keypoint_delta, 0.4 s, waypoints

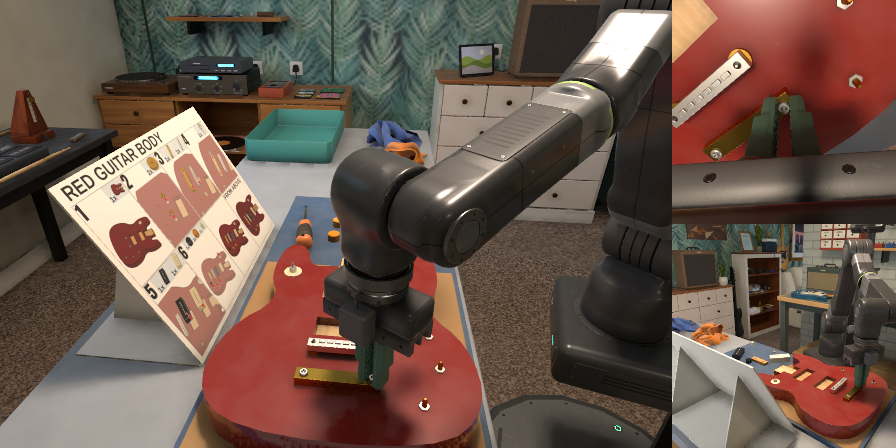R 43 390 373, 0 100 0, 77 0 -64, 10. Camera 471, 0 47 88, 100 0 0

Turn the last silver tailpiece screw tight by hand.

R500499500488499510511499491
